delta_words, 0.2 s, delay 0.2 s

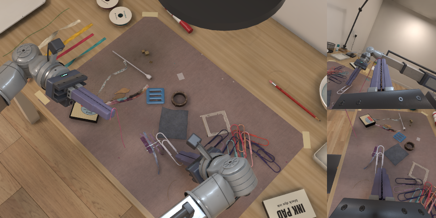R 51 998 380, -42 78 47, 75 0 66, 1. L -110 779 391, 78 -14 -61, -59 -50 -63, 1. Camera 1046, 0 89 46, 100 -1 0

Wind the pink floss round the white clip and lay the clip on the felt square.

R left 86 down 12 near 8 tipnear 4 tipright 3 open 2 L right 0 tipaway 0 open 4
